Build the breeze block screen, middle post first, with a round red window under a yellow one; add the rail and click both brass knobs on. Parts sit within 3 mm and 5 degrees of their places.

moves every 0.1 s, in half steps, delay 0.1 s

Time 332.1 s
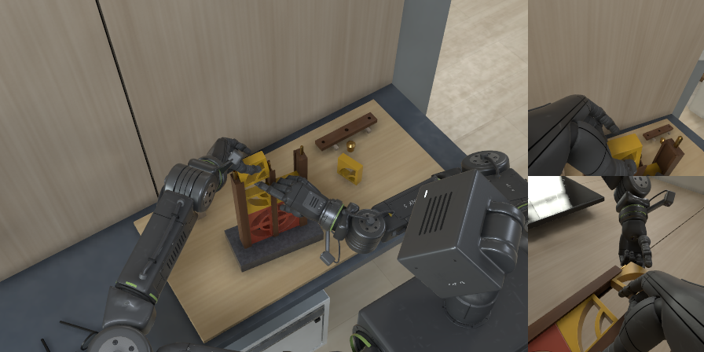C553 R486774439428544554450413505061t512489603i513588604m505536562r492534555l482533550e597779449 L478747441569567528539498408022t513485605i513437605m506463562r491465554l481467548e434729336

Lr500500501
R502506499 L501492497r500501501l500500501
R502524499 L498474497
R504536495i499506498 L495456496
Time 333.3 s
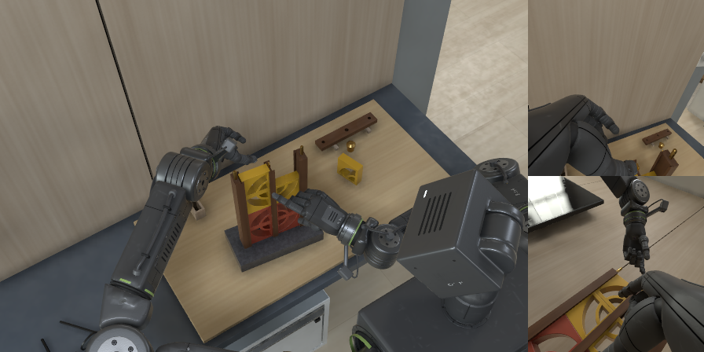C553 R498776433430544556450413506060t512489603i513588604m505536562r492534555l482533550e604782446 L477737440569567528539498408026t513487605i512434605m506463562r491466555l482467549e435726336

R622490566501514502500 L610482507500496500500t500515500i500486500
R617488577503514501500 L627490520499492503500i500491500
R611488585502512499500 L630500535499484503500e534446585
R602486594503512498500 L625514552499478506500
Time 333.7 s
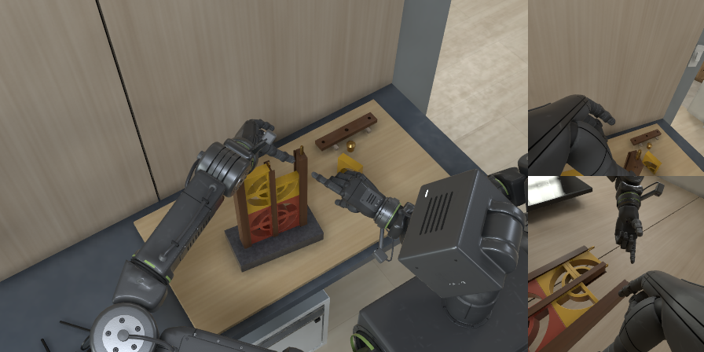C553 R517775444434544561451413509061t512489603i513589604m505536562r492534555l482533550e625775446 L494735442567568529542497409050t513503605i512418605m506463562r491466555l482467549e436721342

R592482600502512496500 L614528569499470506500
R583480608504510495500 L605540580498466508500
R573480615504510495500 L598546584498464508500e586480635
R568478618504508495500 L591554584498464508500e597488630
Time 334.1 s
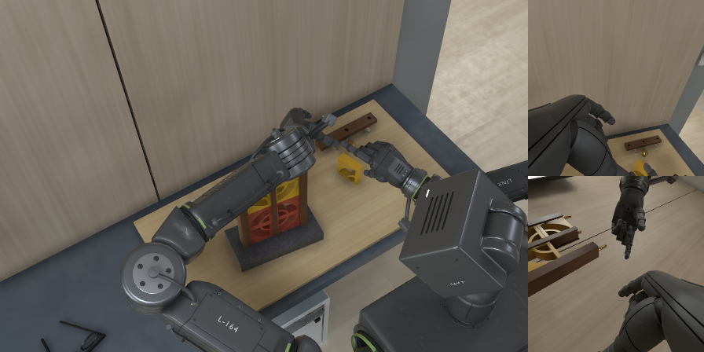C553 R533772462439544565450414511061t512489603i513589604m505536562r492534555l482533550e644762441 L513740454559571538556498417051t513504605i512418605m506463562r491466555l482467549e445714361

R563478619504508495500 L581566581499466506500e599504619
R560478611504508495500 L568580575499472506500e592522605
R551480596505508497500 L550592563498478504500e577540586
R537484571505506497500 L531598551499484503500e557552566
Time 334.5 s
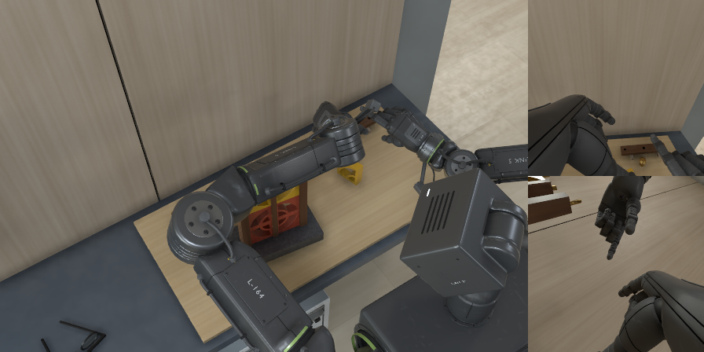C553 R543769482443544569448415511061t512489603i513589604m505536562r492534555l482533550e652753437 L526752468549574547570499428051t513504605i512418605m506463562r491466555l482467549e461713382

R521490539 L516604540e539560549
L504610531500494500500e527566537
L498612525e520570530
L494614523e516574525
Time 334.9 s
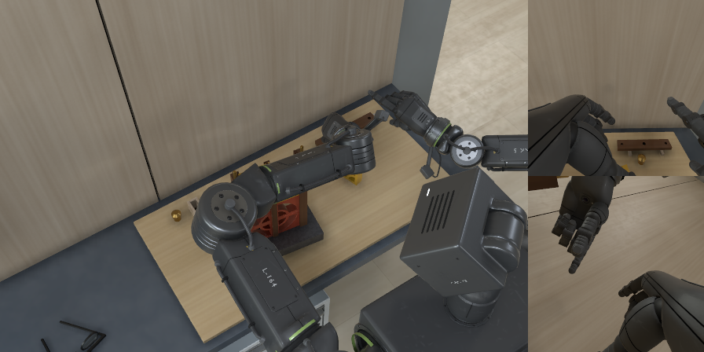C553 R547767489444544571447416511061t512489603i513589604m505536562r492534555l482533550e654750436 L529769476545574549574500433051t513504605i512418605m506463562r491466555l482467549e469722391

L494612523e513586520
L493608522e510594515
L493596519e511590510
L494576513e510566505
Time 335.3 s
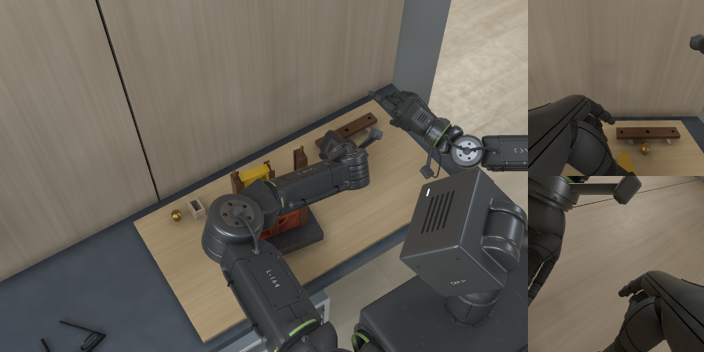C553 R547768489445544571447416511061t512489603i513589604m505536562r492534555l482533550e654750436 L529788480545574549574499433051t513504605i512418605m506463562r491466555l482467549e471735395

L497546507
hold
hold
hold
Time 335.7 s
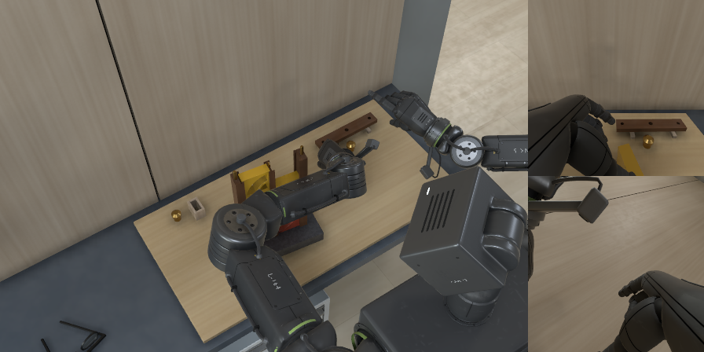C553 R547768489445544571447416511061t512489603i513589604m505536562r492534555l482533550e654750436 L528796482545574549574500433051t513504605i512418605m506463562r491466555l482467549e473744395

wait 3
R498498497 L498496497
R495498496 L497496495
hold
L498498497
hold
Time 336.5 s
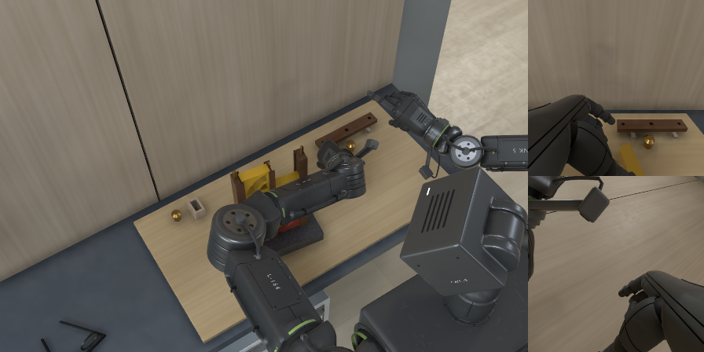C553 R547768489445544571447416511061t512489603i513589604m505536562r492534555l482533550e654750436 L528796482545574549574500433051t513504605i512418605m506463562r491466555l482467549e472744395

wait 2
L503520501t500499500i500501500
L507540503
L510560505e518562502
R501498497 L513564508t500498500i500503500l501501501
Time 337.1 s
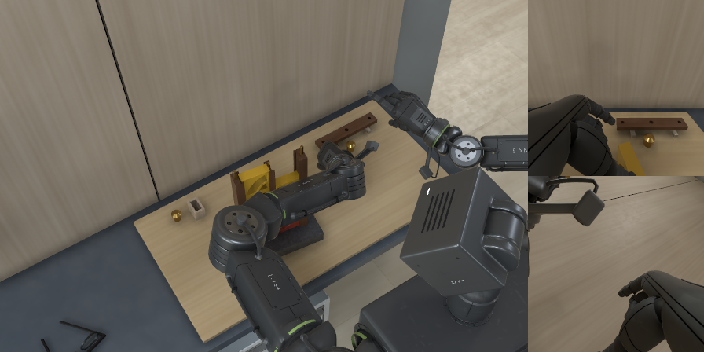C553 R547768489445544571447416511061t512489603i513589604m505536562r492534555l482533550e654750436 L528799482545574549574500433050t513503605i512419605m506463562r491466555l482467549e473746395

L514558510t500496500i500505500
L515544512501502502500t500496500i500505500
L510528508t500496500i500505500
Lt500496500i500505500
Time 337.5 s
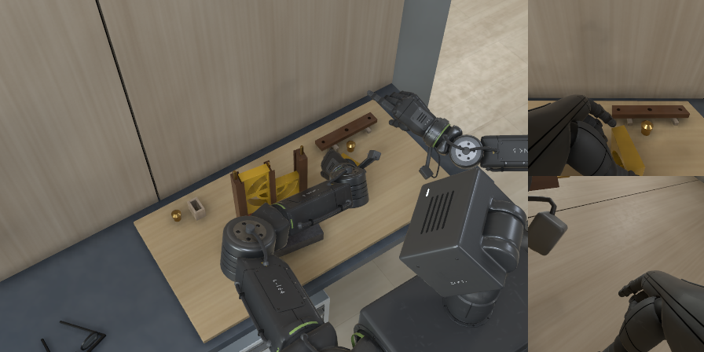C553 R547768489445544571447416511061t512489603i513589604m505536562r492534555l482533550e654751436 L530808484545574549574499433045t513500605i512423605m506463562r491466556l482467550e477755396

Lt500496500i500505500
L499498498t500496500i500501500
Li501505500
Lt500490500i501512500m500500498r500500498l500500498
Lt500483500i501519499m500500497
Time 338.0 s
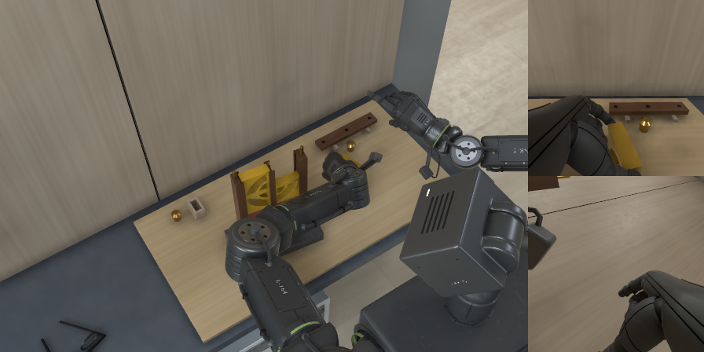C553 R547767489445544571447416511061t512489603i513589604m505536562r492534555l482533550e654751436 L531811485545575549574500432039t513496605i513427605m506463562r491466556l482467550e478756396

Lt501482499r500500497l501500498
L499482496t501485500i501515499m500500497l501500498
L498452494t501488500i501511499r500500498
L496418486495506503500t501491500i501509500m500500497r500500498l500500498e479442501
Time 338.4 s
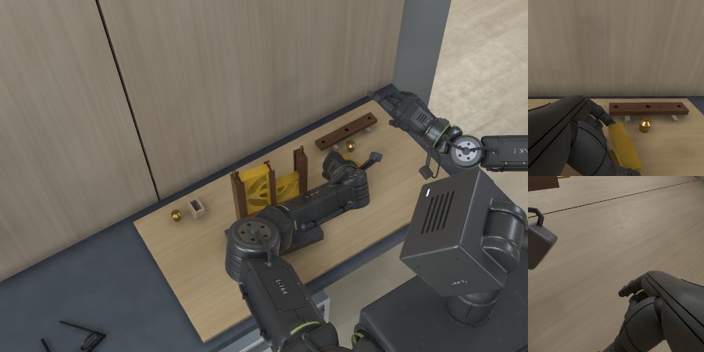C553 R547768489445544571447416511061t512489603i513589604m505536562r492534555l482533550e654751436 L531810485545575549574500432037t513496605i512429606m506463559r491466553l483467548e478756396

L494394473488516510500t501492500i501508500r500500498l500500498e470412498
L491380461481526519500t500493500i500507500m500500497r500500498e464388492
L489376450478532524500t500494500i500506500r500499498l500499499e467382486
L488376446478534529500m500500499e469386477
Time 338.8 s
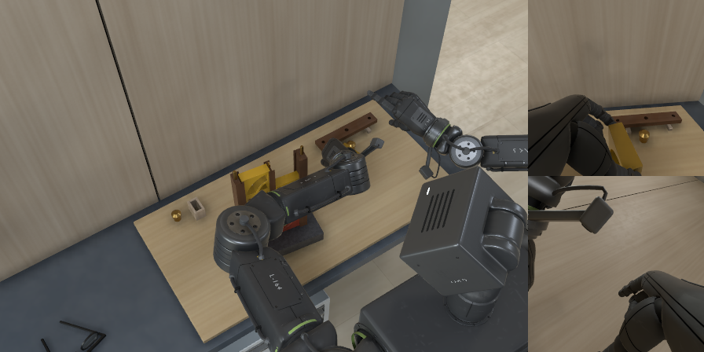C553 R547768489445544571448416511061t512489603i513589604m505536562r492534555l482533550e654750436 L530795482544579542569500428038t513497605i513428606m506463556r492467551l482467545e473744396

L489378443478536529500t501495500i501505500m500500501l500499500e474388471
L489376443479536530500i500505500r500499500e482394469
L489378443480536532500r500499501e488400467
L489378443483536533500t500495500i500504500m500500501r500500501l500500501e494408466
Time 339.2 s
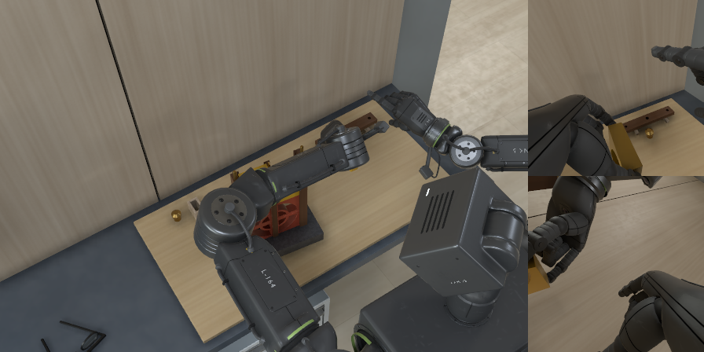C553 R547767489445544571447416511061t512489603i513589604m505536562r492534555l482533550e654750436 L529778474538589526556501417039t513497605i513428606m506463555r492466549l482466545e469725391

L489378443483536533500e499414465
R497500481501494502500 L489380443486536533500m500500501r500500501
R491504453507482507500 L489382443486536533500
R481510419512472511500 L488390446489536534500e513420461
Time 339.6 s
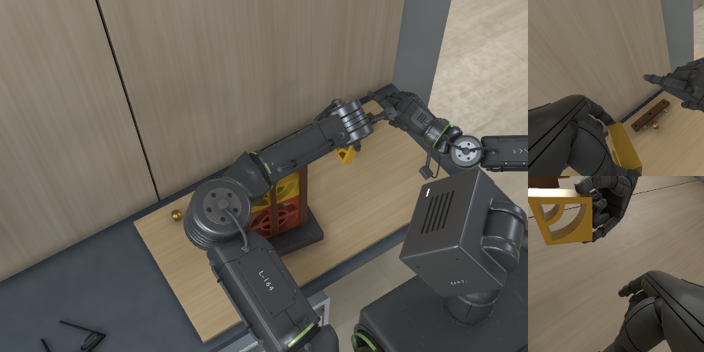C553 R547768489444544571448416511061t512489603i513589604m505536562r492534555l482533550e654750436 L526758464525596511538501407039t513497604i512428606m506463557r492465550l482466546e468710385

R470516395515464516500 L488398448490536535500m500500501e518418457
R456518381512464518500 L487408454492536536500e523418454
R443520375508468519500e469542518 L484420458494536535500e521430455
R428520378500476519500 L483432463497536535500e521438455
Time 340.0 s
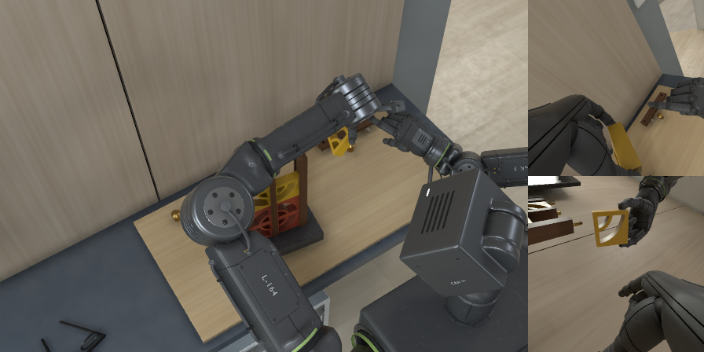C553 R542770473429533562454411496061t512489603i513589604m505536562r492534555l482533550e654753435 L523739454503600501515500401039t513497604i512428606m506463558r492465551l482466546e470697378

R416520383495484518500 L481442467499536534500e514452460
R406518389489492517500 L480452470501536535500e509460463
R396518396482500516500 L479462475503536534500e506464462
R389516403477508515500 L477472479505536533500e500474467
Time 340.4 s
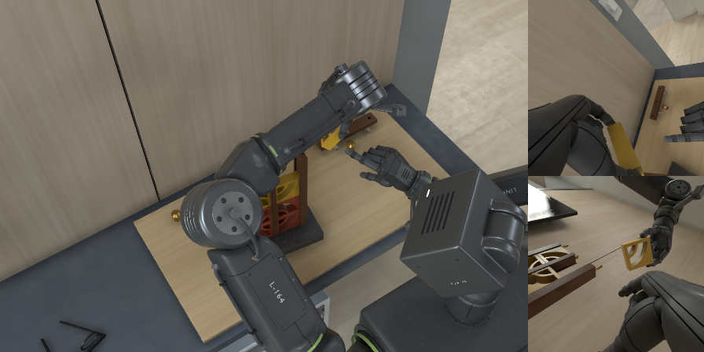C553 R531773456421527555463407492061t512489603i513589604m505536562r492534555l482533550e645764440 L520729450486599501497500400039t513497604i512428606m506463558r492465551l482466546e472688371

R383518409472514511500 L475482483506536532500e491486472
R391516421470516510500 L474492486508536531500
R404512434474516507500 L472502490509538532500
R433508453480512506500 L471508492511538531500
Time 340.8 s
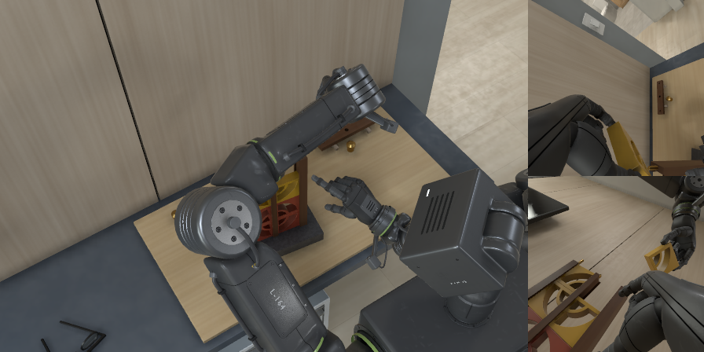C553 R510776439421528555472404509061t512489603i513589604m505536562r492534555l482533550e621784441 L515725447466594510473500404039t513497604i512428606m506463558r492465551l482466546e471684366

R463504472 L472510494512538530500e462520486
R487500487496502501500 L472510494514536529500
L472510494516536528500
L472510494517536527500
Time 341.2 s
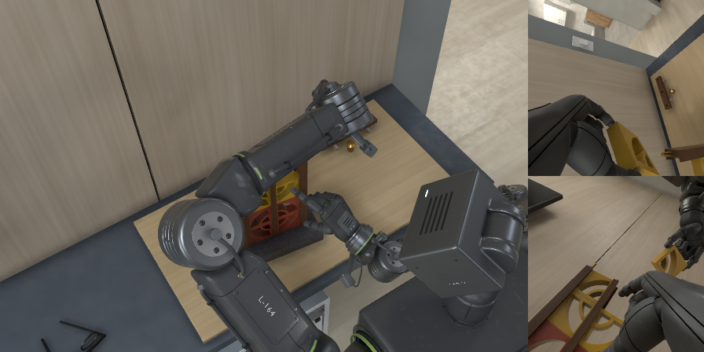C553 R501777433424531557476405518061t512489603i513589604m505536562r492534555l482533550e609793437 L510726446454585525452500412039t513497604i512428606m506463558r492465551l482466546e466687363

L471510492519538526500
L471510492521538525500
L468510492522538524500
L470512494522538524500
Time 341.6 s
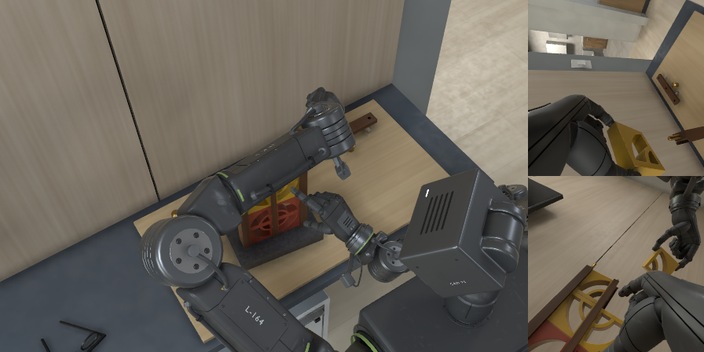C553 R501777433424531557475405518061t512489603i513589604m505536562r492534555l482533550e609792437 L505728446449574544435500424039t513497604i512428606m506463558r492465551l482466546e458691358

L470512494524538522500
L468512492525538520500
L468512492526536519500
L467512493527536516500e456546455
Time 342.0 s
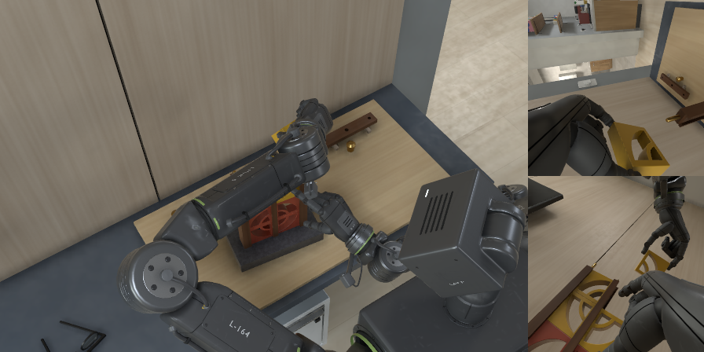C553 R501777433424531557475405518061t512489603i513589604m505536562r492534555l482533550e609792437 L500729446451561562421500439039t513497604i512428606m506463558r492465551l482466546e450697352

L470510494526534514500e462546456
L476508496521528510500e471538466
L488504496e482524480
Le493510493
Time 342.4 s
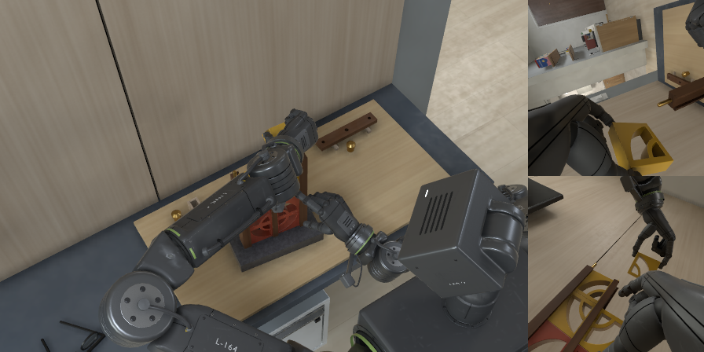C553 R501777433424531557475405518061t512489603i513589604m505536562r492534555l482533550e609792437 L494731446462545581409500458039t513497604i512428606m506463558r492465551l482466546e443705344

hold
L502500499501500502500
hold
hold
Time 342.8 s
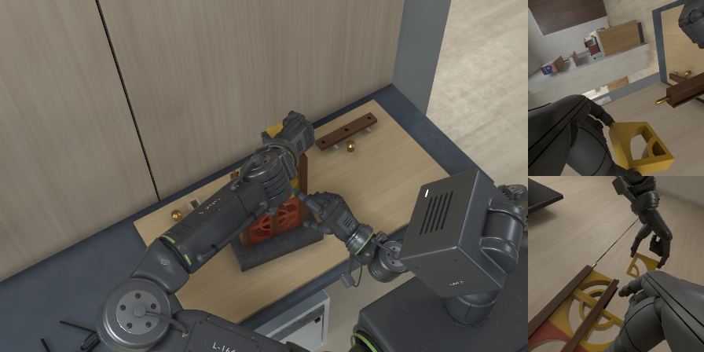C553 R501777433424531557475405518061t512489603i513589604m505536562r492534555l482533550e609792437 L494731446464543583408500461039t513497604i512428606m506463558r492465551l482466546e442706343

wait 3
R503500501 L504498499
hold
L504498499
hold
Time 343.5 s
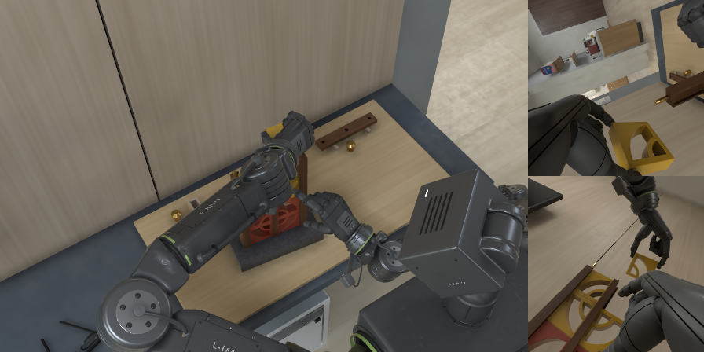C553 R501777433424531557475405518061t512489603i513589604m505536562r492534555l482533550e609792437 L494731446464542583408500461039t513497604i512428606m506463558r492465551l482466546e442707344

hold
hold
L503502501490500495500t500491500i501509499l501500501
L503504501477500491500t500484500i501515499m500500499r500500499l501500500
L504504502467500486500t500480499i501519498m500500497r500500498l500499498
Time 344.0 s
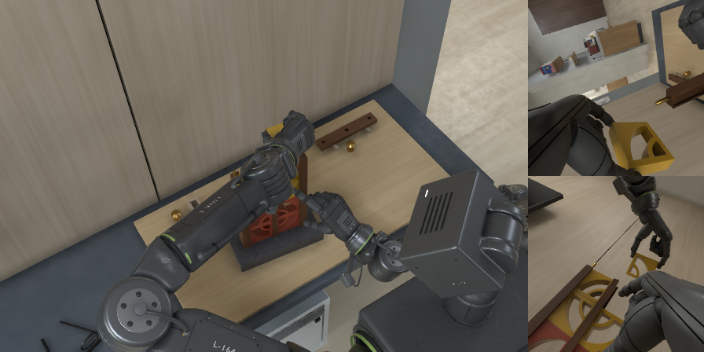C553 R501777433424531557475405518061t512489603i513589604m505536562r492534555l482533550e609792437 L494732446465545582408500461038t513497604i513428605m506463558r492465551l482466546e442706344

L504502502464502485500
L502502503463502484500t500480499i502520498m500500498r500500498
L502504503463502484500m500500498r500499498l500500498
R502500499 L502506503462500482500e507502529
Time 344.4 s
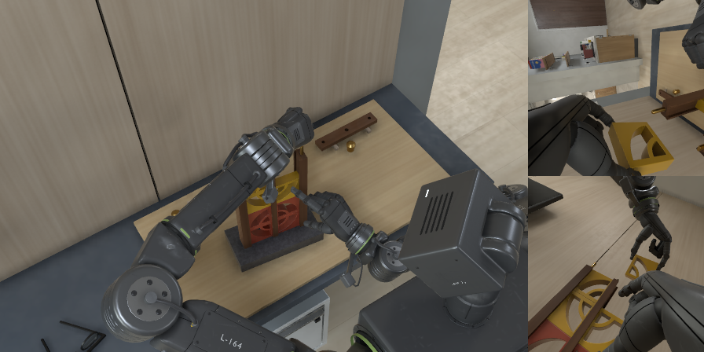C553 R502777433424531557475405518061t512489603i513589604m505536562r492534555l482533550e609792437 L494733447470564571408500461037t513496605i513429605m506463555r492465549l482465544e445701345

L504506502463502484500
L504506502466502484500
L506504501470502486500
L504502499479500490500
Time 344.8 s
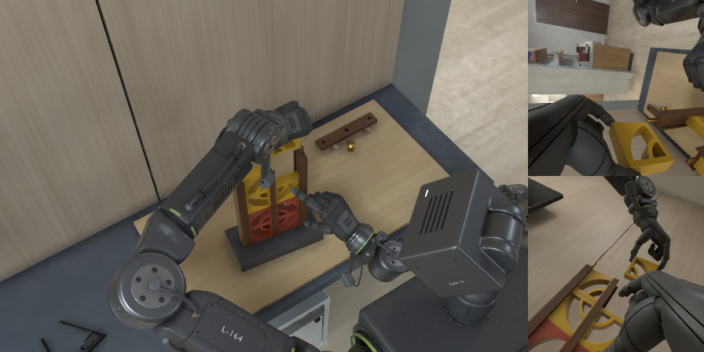C553 R502778433424531557475405518061t512489603i513589604m505536562r492534555l482533550e609792437 L495735447477580556407500462037t513496605i513429605m506463553r492464548l482465543e446702350

hold
hold
hold
hold
Lt502480498m500499499r499499499
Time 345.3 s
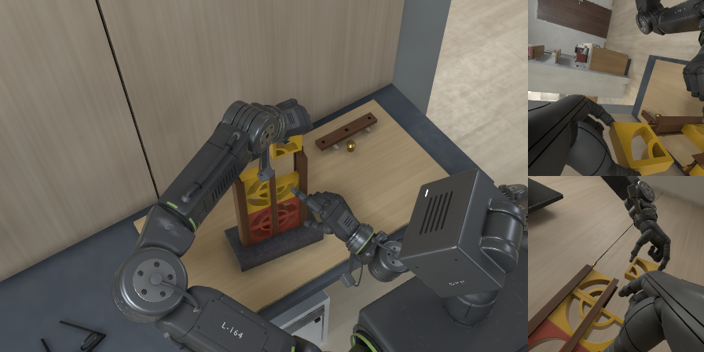C553 R502777433424531557475405518061t512489603i513589604m505536562r492534555l482533550e609792437 L495735447480584550408501462037t513496605i513429605m506463553r492464548l482465543e447703353

hold
hold
L499500498
hold
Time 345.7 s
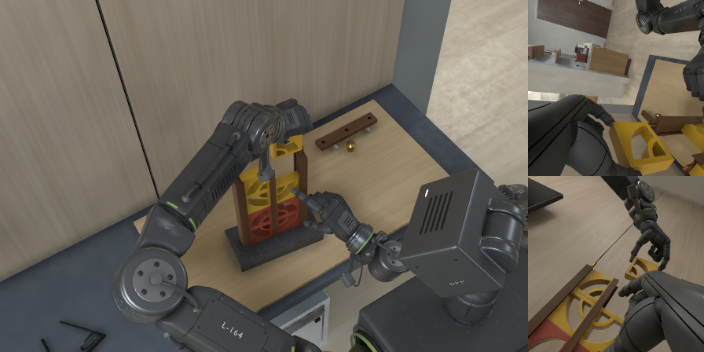C553 R502778433424531557475405518061t512489603i513589604m505536562r492534555l482533550e609792437 L495735447480584550408501462037t514496605i513429606m506462553r491463547l482465543e447703353

hold
hold
hold
R493492519 L502508499496500498500
R486486538e491480520 L500520500493500497500
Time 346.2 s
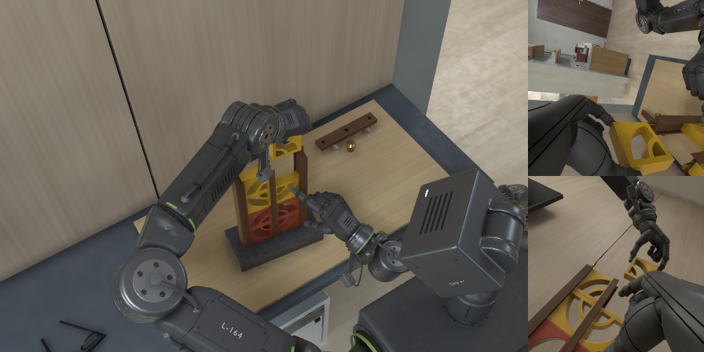C553 R502778433424531557475405518061t512489603i513589604m505536562r492534555l482533550e609792437 L495736447480584550408501462037t514496605i513429606m506462553r491463547l481465543e447703353

R479482552 L498528501493500497500
R479482552 L498528501
R485486536 L499520498
L499514496
